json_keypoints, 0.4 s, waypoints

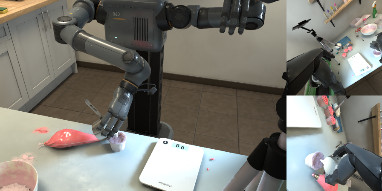R 592 73 101, 10 -53 -84, 98 18 0, 69, tips 17 5 123, 27 90 125, 6 92 125, -16 84 121. L 452 406 451, 0 0 -100, -100 0 0, 96, tips 17 13 122, 29 -106 123, 6 -107 125, -18 -107 121. Camera 1218 372 670, -81 -23 -54, -28 96 0
{"right": {"points": [580.8, 137.1, 202.4, 548.5, 65.2, 101.5, 635.9, 81.3, 101.3], "thumb": [17.4, 5.4, 123.4], "index": [27.5, 89.5, 124.9], "middle": [5.6, 92.1, 124.5], "ring": [-15.9, 84.2, 121.3]}, "left": {"points": [452.3, 405.7, 571.1, 394.2, 405.6, 451.2, 510.2, 405.5, 451.1], "thumb": [16.8, 12.6, 122.0], "index": [29.1, -106.0, 123.5], "middle": [5.6, -106.9, 124.6], "ring": [-18.0, -107.0, 121.0]}}

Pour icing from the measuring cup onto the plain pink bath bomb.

{"right": {"points": [582.3, 124.8, 217.3, 555.9, 66.5, 109.2, 628.5, 79.7, 109.6], "thumb": [19.0, 35.4, 119.5], "index": [26.5, 73.1, 124.7], "middle": [5.6, 80.8, 124.3], "ring": [-16.1, 81.9, 121.0]}, "left": {"points": [452.0, 404.2, 571.7, 394.0, 404.2, 451.8, 510.0, 404.1, 451.7]}}
